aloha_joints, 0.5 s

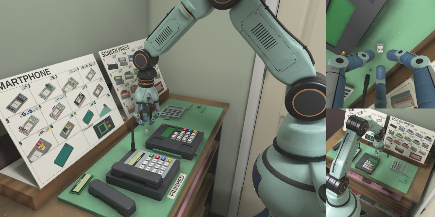R joints 7 31 98 1 43 -11, 500 -65 70, 0 0 -100, 100 6 0, 24, tips 0 -20 146, 17 10 147, -17 10 146. Torso joints 282. Base. Camera 159 755 526, 29 -86 -41, -95 -32 2
[0.124, 0.546, 1.712, 0.021, 0.755, -0.196, 0.17, 0.000, -0.020, 0.146, 0.017, 0.010, 0.147, -0.017, 0.010, 0.146, 0.282, 0.000, 0.000, 0.000]

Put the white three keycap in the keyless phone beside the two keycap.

[0.123, 0.610, 1.725, 0.023, 0.678, -0.219, 0.17, 0.000, -0.020, 0.146, 0.018, 0.010, 0.147, -0.018, 0.009, 0.147, 0.282, 0.000, 0.000, 0.000]
